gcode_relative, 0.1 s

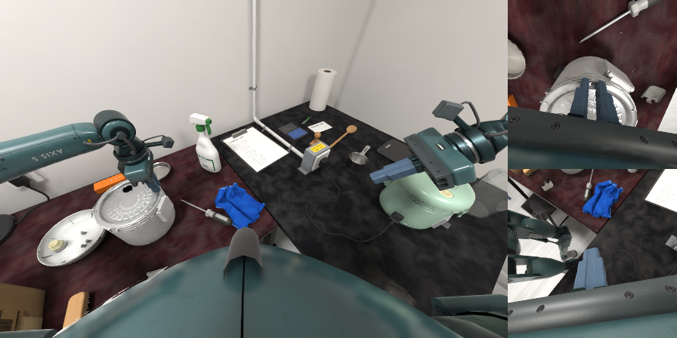R 336 -287 296, 11 70 -71, 99 -17 -1, 0. L 435 284 165, 0 1 -100, -94 -33 0, 12. Base. Head -2 47. Camera 109 -3 582, 68 -3 -74, -4 -100 0

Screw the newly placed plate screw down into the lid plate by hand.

T1 G91 G1 X0.0 Y0.0 Z0.0 A0.0 B0.0 C0.0 S3.1
T2 G91 G1 X0.0 Y0.0 Z0.0 A0.0 B0.1 C11.9 S11.9
